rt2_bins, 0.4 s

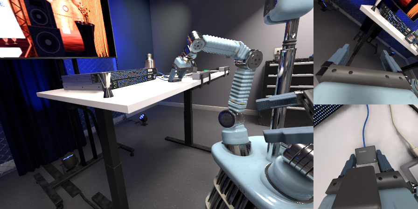R 384 -261 954, 28 -61 -74, -91 -42 0, 63. L 334 278 893, 74 -62 -26, -52 -77 37, 94. Camera 614 537 1024, -13 -96 -26, -98 16 -8

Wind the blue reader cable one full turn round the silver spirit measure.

0 134 110 173 113 117 138 102 128 128 128 128 128 128 0
